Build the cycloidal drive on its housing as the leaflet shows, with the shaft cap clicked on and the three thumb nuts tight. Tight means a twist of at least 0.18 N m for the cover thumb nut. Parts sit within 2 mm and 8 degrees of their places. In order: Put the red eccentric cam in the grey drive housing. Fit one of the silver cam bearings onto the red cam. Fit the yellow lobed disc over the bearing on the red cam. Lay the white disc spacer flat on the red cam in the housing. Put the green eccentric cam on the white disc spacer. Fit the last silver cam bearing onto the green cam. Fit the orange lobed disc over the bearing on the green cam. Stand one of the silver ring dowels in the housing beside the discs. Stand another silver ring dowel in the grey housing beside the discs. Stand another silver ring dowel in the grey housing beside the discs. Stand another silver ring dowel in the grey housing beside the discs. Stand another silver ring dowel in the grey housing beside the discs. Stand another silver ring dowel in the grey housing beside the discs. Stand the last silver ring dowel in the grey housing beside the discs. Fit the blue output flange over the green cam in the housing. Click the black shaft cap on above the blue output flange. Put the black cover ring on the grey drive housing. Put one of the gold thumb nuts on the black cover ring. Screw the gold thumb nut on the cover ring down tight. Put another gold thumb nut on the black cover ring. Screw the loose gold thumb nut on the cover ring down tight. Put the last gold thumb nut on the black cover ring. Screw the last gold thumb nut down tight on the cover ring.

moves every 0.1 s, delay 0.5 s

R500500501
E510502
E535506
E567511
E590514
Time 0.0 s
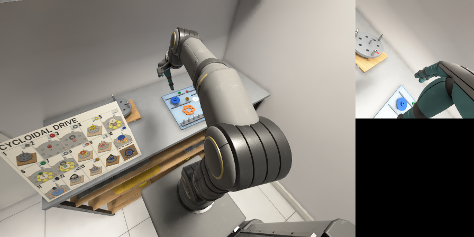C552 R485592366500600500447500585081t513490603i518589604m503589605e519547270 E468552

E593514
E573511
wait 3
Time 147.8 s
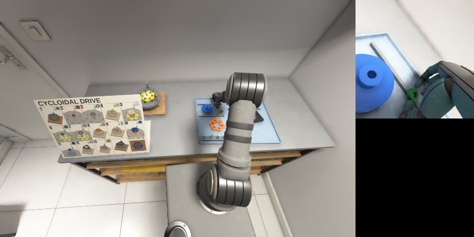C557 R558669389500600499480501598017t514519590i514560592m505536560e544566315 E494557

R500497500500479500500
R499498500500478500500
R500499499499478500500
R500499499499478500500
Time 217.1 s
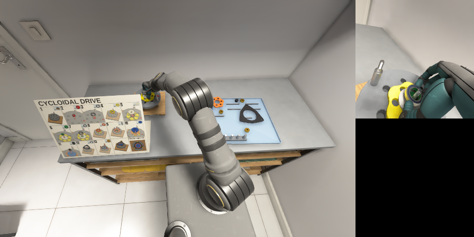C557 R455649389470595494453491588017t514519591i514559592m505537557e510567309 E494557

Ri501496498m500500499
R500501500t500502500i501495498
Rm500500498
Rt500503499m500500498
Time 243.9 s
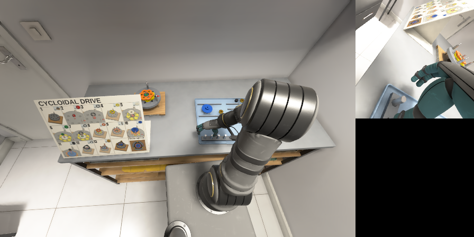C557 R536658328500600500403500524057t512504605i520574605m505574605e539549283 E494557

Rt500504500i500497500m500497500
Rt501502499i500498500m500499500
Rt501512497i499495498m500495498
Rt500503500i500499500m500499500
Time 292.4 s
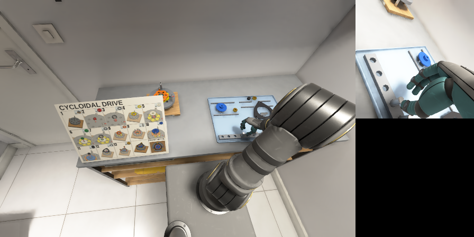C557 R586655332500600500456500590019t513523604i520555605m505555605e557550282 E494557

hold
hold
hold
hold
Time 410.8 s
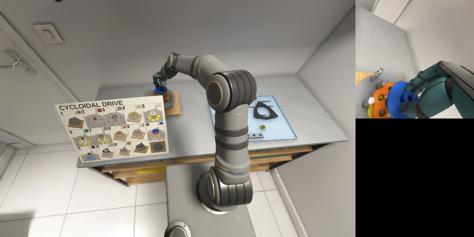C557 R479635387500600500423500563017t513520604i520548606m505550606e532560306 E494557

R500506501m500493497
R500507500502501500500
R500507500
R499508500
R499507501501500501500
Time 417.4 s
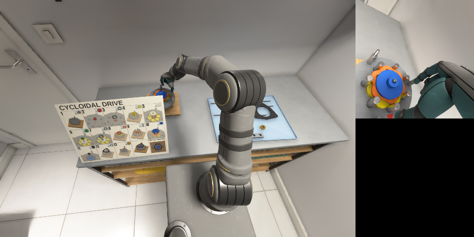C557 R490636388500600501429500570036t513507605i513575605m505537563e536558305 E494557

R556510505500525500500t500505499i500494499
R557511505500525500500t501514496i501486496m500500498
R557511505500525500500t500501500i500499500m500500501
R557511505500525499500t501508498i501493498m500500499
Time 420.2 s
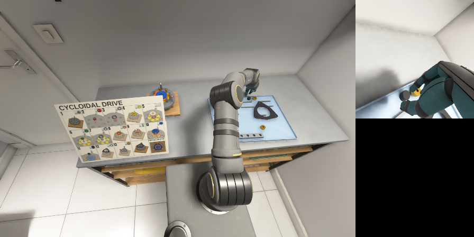C557 R611660398499600499588501547012t512522605i513556605m505537562e542588326 E494557

hold
R500504499501498500500
R500508499501495500500
R500514499501494500500
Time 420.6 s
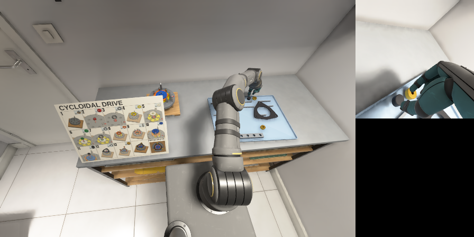C557 R616661399500600499591500541012t512522605i513556605m505537562e545592328 E494557

R500516500501495500500
R500517500500497500500
R500514500
R500511500
R500507500
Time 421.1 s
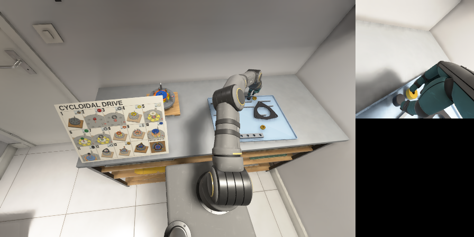C557 R616663399500600500590500543012t512522605i513556605m505537562e545592328 E494557

R500504500
hold
hold
hold
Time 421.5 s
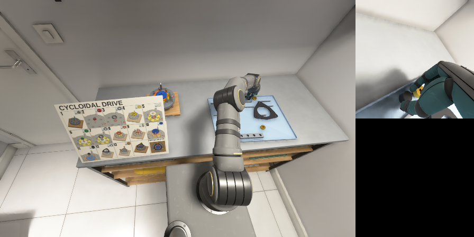C557 R616668399500600500589500546012t512522605i513556605m505537562e546593328 E494557

hold
hold
hold
R499500499
hold
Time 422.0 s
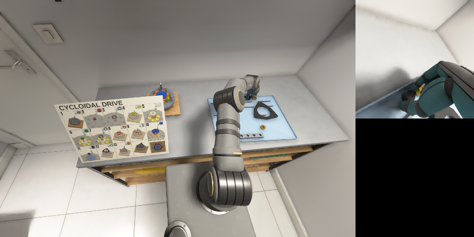C557 R616669399500600500589500546012t512522605i513556605m505537562e546594328 E494557

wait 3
Rt500504500i500498500
Rt500507500i500495500
Rt500507500i500494500
Rt500503499i500497499
Rt501509497i501492497m500500499
Rt502515495i503486495m500500497
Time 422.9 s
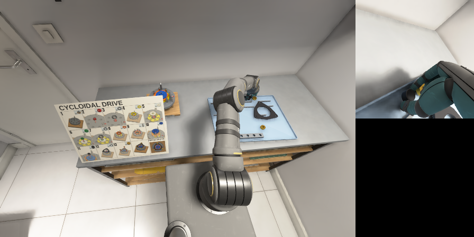C557 R615669398500600500589500546012t512522605i513556605m505537562e546594328 E494557

Rt502518493i503484494
Rt502517494m500500497
Ri502484494m500500497
R500498500
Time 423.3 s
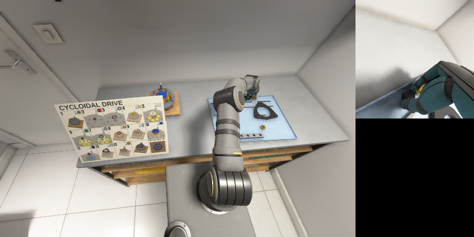C557 R615669398500600500589500546008t512525605i513554606m505537562e546594328 E494557

R500497500m500500497
R499492500500499500500
R496487500500498500500
R485484499500493500500m500500498
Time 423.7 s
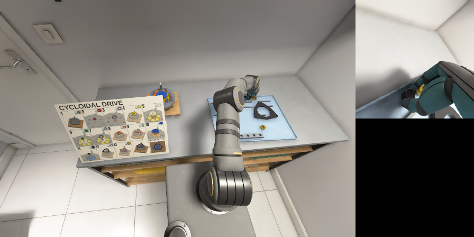C557 R615669398500600500589500546006t513527604i514554605m505537559e546594328 E494557

R471485497500487500500
R457487496500481501500
R448488495500477501500m500501498
R444488495500475500500
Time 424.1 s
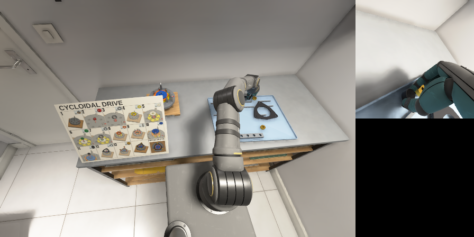C557 R615668398500600500588500547006t512527604i513553605m505537556e546594328 E494557

R442488494500474500500
R441488494500474500500
R441488494499474501500
R441488495499474500500
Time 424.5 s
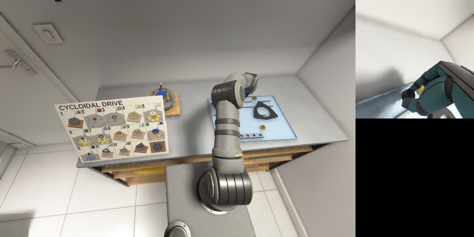C557 R606663398500600501581500559006t512527604i513553605m505537554e542585325 E494557

R442488495499474500500
R442488495500474500500
R443487495500474501500
R442487495500474501500
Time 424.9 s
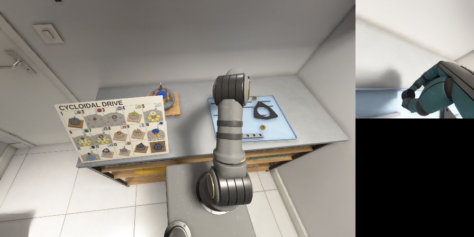C557 R587660396500600501561499579006t512527604i513553605m505538553e539572318 E494557

R442487495499474501500
R442488495499474501500
R442488495500475501500
R442488495500475501500
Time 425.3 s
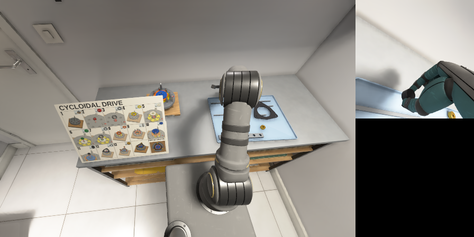C557 R568656394501600501535499594006t513527604i513553605m505538553e539563311 E494557

R442488495500474500500
R442488495500474500500
R442488495500474500500
R442487495500474501500
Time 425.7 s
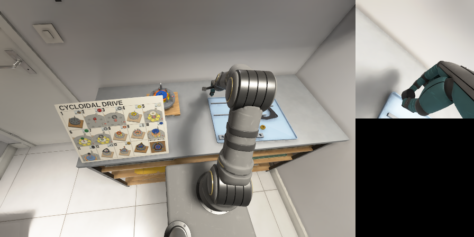C557 R549652393500600500507500600006t513527604i513553605m505538553e542558305 E494557

R442487495500474501500
R442487495499474501500
R442488495499474500500
R442488495500474500500
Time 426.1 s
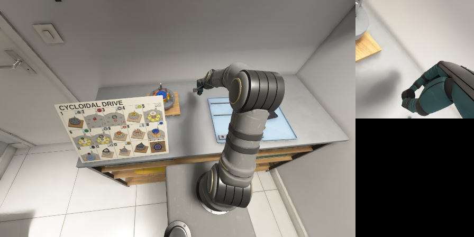C557 R531648391500600501478499598006t512527604i513553605m505538553e543556302 E494557

R442488495500474500500e490507511
R445488495500476501500e489509512
R448489495500477501500
R455491496500480501500
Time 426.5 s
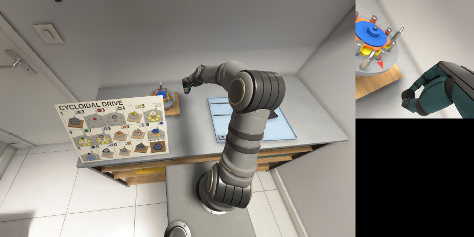C557 R512644390500600500451500587006t512527604i513553605m505538553e543557302 E494557

R463492497500483500500
R473494498500487500500
R480495498500491500500
R489497499500495501500
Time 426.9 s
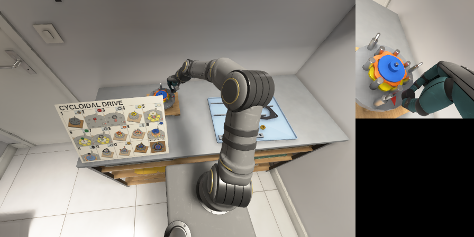C557 R493640388500600500429500570006t512527604i513553605m505538553e540559306 E494557

hold
hold
hold
hold
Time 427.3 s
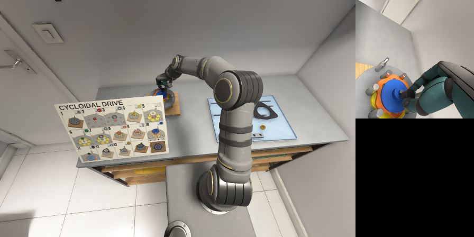C557 R481638387500600500417500556006t512527604i513553605m505538553e537562309 E494557

R500502500
R500504500500500499500
R500506501
R501507501
R501507501
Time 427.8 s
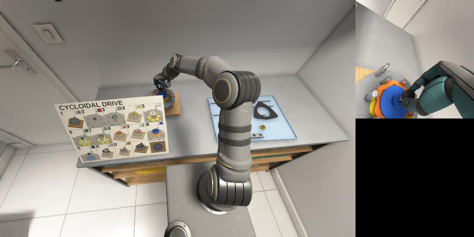C557 R479637387499600500415499553006t512527604i513553605m505538553e537563310 E494557

R501507501
R501507501
R501506501
R501504500
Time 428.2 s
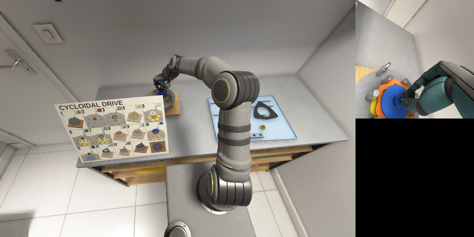C557 R479639387500600500415500553006t512527604i513553605m505538553e536563311 E494557

hold
hold
hold
R500500500t503520493i503481493
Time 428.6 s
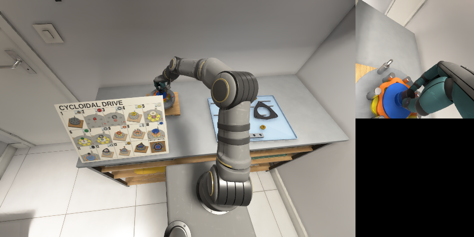C557 R479641387500600500415500553006t512527604i513553605m505538553e536564312 E494557

R500501500t505529487i505472487
R500503500t505531485i505471485
R501504500i505471485
R501505500
R501505500
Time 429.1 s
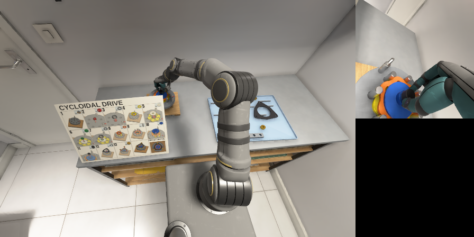C557 R479642387500600500415500553006t512527604i513553605m505538553e536564312 E494557

R500506500
R500506500499500499500
hold
hold
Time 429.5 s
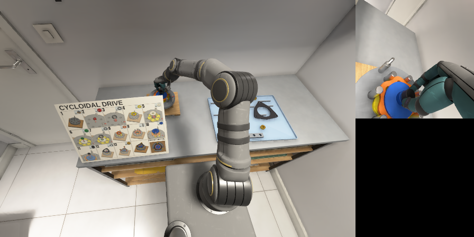C557 R479642388500600501415500553005t513527604i513553605m505538553e536565312 E494557

hold
R500500501500500500500
hold
hold
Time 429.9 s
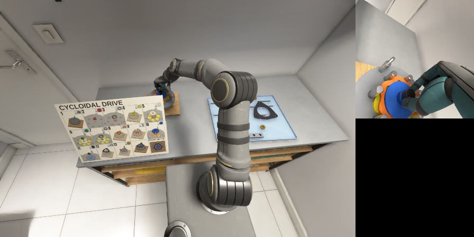C557 R479642388500600501415500553005t513527604i513553605m505538553e536565313 E494557

hold
R500500500
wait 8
Rt502518494i502483494
Rt500502500i500498500
Rt500499500i500501500
Rt501499500i501501500
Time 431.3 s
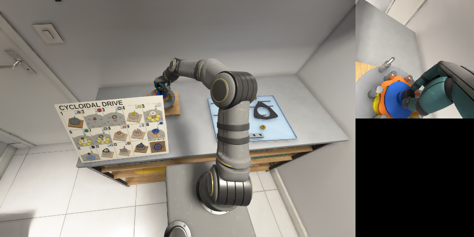C557 R479642387501600500415500553006t513527605i513553605m505538553e536565312 E494557

Rt501499499i501502499
Rt500498500i500502500
Rt500493499i500507500m500499503
R501499500m500499506
Rt500496500i499503500m500498506
Rt500499500m500500505
R501498500m500500504
R501496500i500499500
R503492500
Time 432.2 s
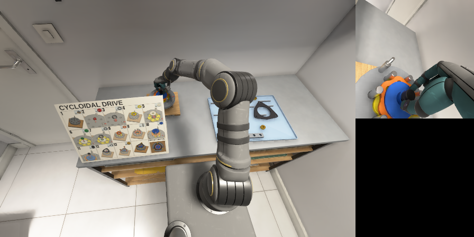C557 R479642387501600500415500553013t513522605i513557605m505538553e536565312 E494557

R508488501m500500501
R512486501499500501500
R513489502
R511493501
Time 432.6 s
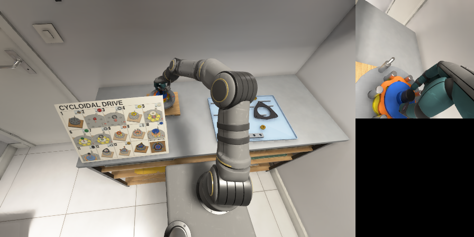C557 R479642387501600500415500553018t513518604i512560605m505536560e536565312 E494557

hold
R503498500
hold
hold
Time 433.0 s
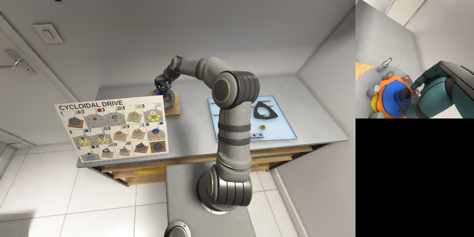C557 R481639388501600500415500553017t513519604i513560605m505536562e537563311 E494557

hold
hold
Rt500498501i500504501m500500503
Rt500490502i500513502m499503517
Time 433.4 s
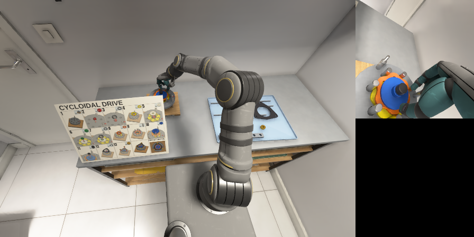C557 R483637388500600500415500553017t513519604i513560605m505536562e539563310 E494557

Rt500479501i503519501m498520535
Rt500475499i506523499m497544539
Rt500480497i505517498m500546527
Ri505511498m502533509
Rm502518500
hold
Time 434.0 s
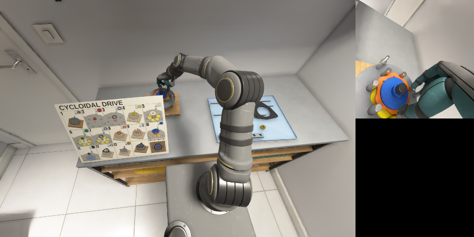C557 R483637388500600500415500553027t512513606i513568607m505536572e539563310 E494557

Rt500502501i501496501m501499500
R505499500500502500500t500507501i500490501m500490500
R512497500500504500500t500511501i500486501m500489500
R526499499500509500500t500512501i500488500m500489500
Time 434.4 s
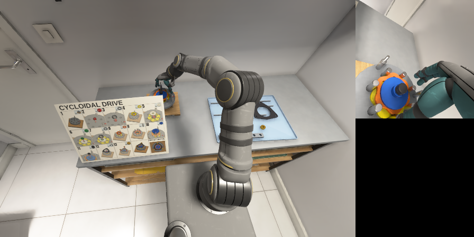C557 R483637388500600500415500553081t512490603i519588605m505583606e539563310 E494557

R539502498500514500500i500489500m500489500
R552506497500520500500t501506499i500489500m500488500
R560508496500523500500t500504499i500489500m500488500
R565509496500525500500t500507499i500489500m500488500
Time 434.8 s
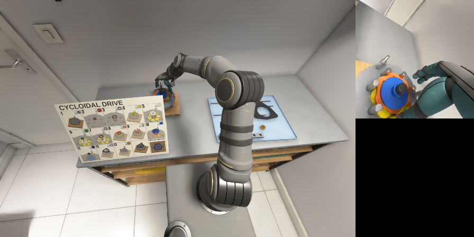C557 R484637388500600500416500554077t512493604i520582606m505582606e539563310 E494557

R567510496500525500500t500510500i500494500m500494500
R567510496500526500500t500510500i500496500m500495500
R567510496500526500500t500511500i500498500
R567510496500526499500t500504499i500496499m500495499
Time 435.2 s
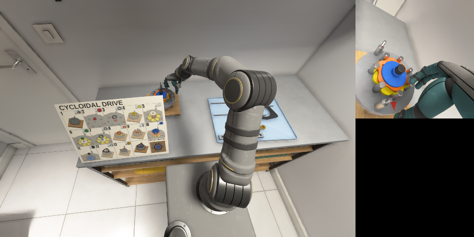C557 R496638387500600500425500567051t513504605i520567606m505568606e542559306 E494557

R567510496500526499500t500501500i500499500m500499500
R568510496499525499500t500502500i500499500m500499500
R567510496499525500500t501511498i499496499m500496498
R567510496500525500500t500503500i500501500m500501500
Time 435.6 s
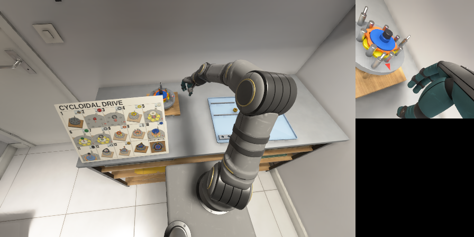C557 R517641386499600500447500585032t513514605i520559606m505559606e546555300 E494557

R567510496500526500500
R567510496500526499500
R567510496500526499500i500501500
R566510496500526499500
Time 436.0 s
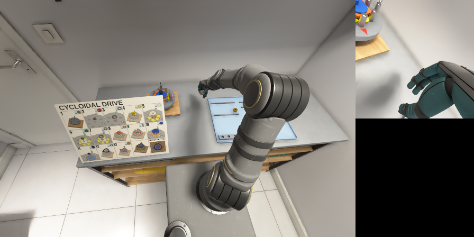C557 R539645384500600500473500596026t513518605i520557605m505557605e549553296 E494557

R567510496500526499500
R567510496500525500500
R567510496500525500500
R567510496500526500500
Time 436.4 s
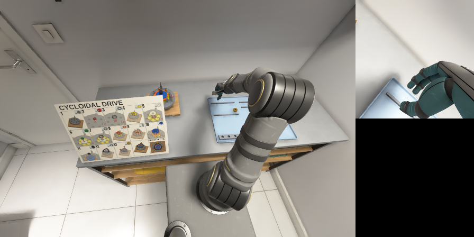C557 R560648383499600500502500600024t513521605i520558605m505557605e551554296 E494557

R566510496500526499500
R566509496500526499500
R566509496500525499500
R566510496500525499500
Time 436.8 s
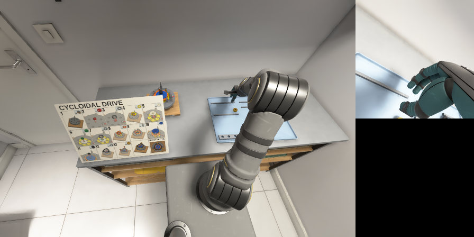C557 R582651382499600500530500595025t513521605i520558605m505558605e552556299 E494557

R566510496500525499500
R563509497500525499500
R558508497500523499500
R550507498500520499500
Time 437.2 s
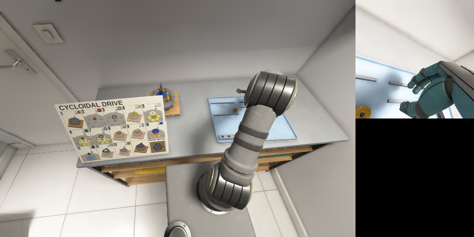C557 R603655380499600500556501583025t513521605i520558605m505558605e554561305 E494557

R541507498500516499500
R531505499500512499500
R522504499500508499500
R513502499
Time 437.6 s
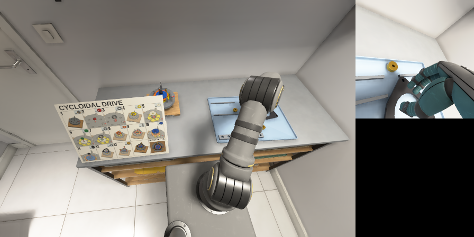C557 R625658379499600500577501564025t513521605i520558605m505558605e556570313 E494557

hold
R501500499500501500500
hold
hold
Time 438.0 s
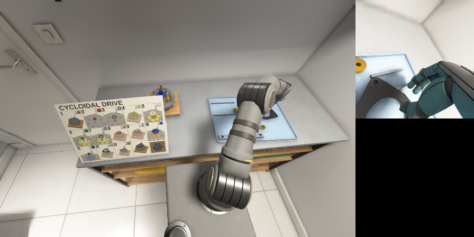C557 R638660378499600499587501549025t513521605i520558605m505558605e559580319 E494557

hold
R500504500
R500509500
R500515499501500500500
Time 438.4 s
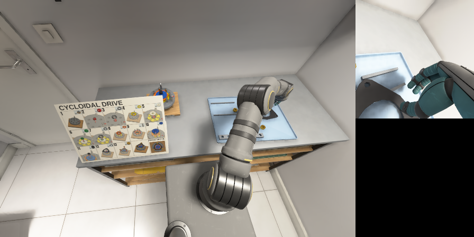C557 R640660378500600500588500547025t513521605i520558605m505558605e561582320 E494557

R500517499
R500516499
R500514500
R500511500
R500508500
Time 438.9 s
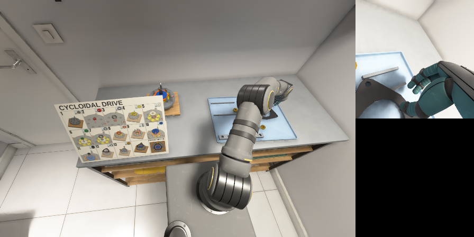C557 R640661378500600500589500546025t513521605i520558605m505558605e561583320 E494557

R500504500
hold
hold
R500500500t500504500i500498500m500497500
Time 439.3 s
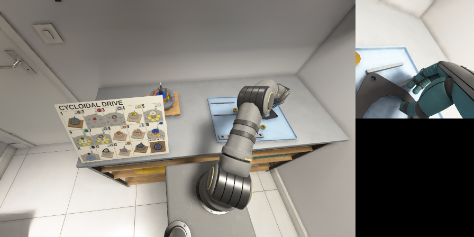C557 R640667377500600500589500546025t513521605i520558605m505558605e562585321 E494557

Rt500506500i500496500m500495500
Ri500496500m500495500
Rt500505500i500495500m500495500
Rt500505500i500495500m500494500
Rt500500499i500495500m500499500
